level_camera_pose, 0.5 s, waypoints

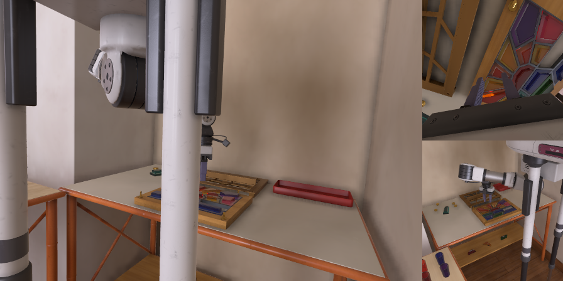R -21 223 876, 0 100 0, 20 0 -98, 39. Base. Camera 297, 1 10 100, 100 -6 0
R495556469500600500520500402039 B500500500

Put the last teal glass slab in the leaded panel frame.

R464556510500600501552501414039
